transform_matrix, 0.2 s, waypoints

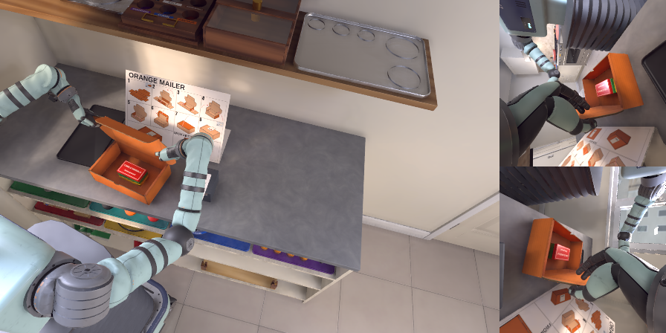R 525 -76 1047, 44 43 -79, -69 72 1, 22, tips 13 20 104, 18 55 106, 3 56 106. L 516 232 1046, 44 -43 -79, 69 73 -1, 20, tips 13 -21 105, 17 -52 106, 4 -55 105. Base. Camera 62 -539 1967, 51 17 -84, 45 -89 9
right matrix: -0.572 -0.692 0.440 0.525 -0.541 0.722 0.431 -0.076 -0.616 0.009 -0.788 1.047; gripper: 0.022; thumb: 0.013 0.020 0.104; index: 0.018 0.055 0.106; middle: 0.003 0.056 0.106
left matrix: -0.577 0.688 0.440 0.516 0.536 0.725 -0.433 0.232 -0.617 -0.014 -0.787 1.046; gripper: 0.020; thumb: 0.013 -0.021 0.105; index: 0.017 -0.052 0.106; middle: 0.004 -0.055 0.105
base: 0.000 0.000 0.000

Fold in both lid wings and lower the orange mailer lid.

right matrix: -0.654 -0.564 0.505 0.514 -0.440 0.826 0.352 -0.070 -0.615 0.008 -0.788 1.048; gripper: 0.013; thumb: 0.013 0.024 0.104; index: 0.018 0.049 0.106; middle: 0.003 0.050 0.106
left matrix: -0.661 0.552 0.508 0.504 0.427 0.834 -0.350 0.226 -0.617 -0.015 -0.787 1.048; gripper: 0.015; thumb: 0.013 -0.020 0.105; index: 0.017 -0.045 0.106; middle: 0.003 -0.050 0.105
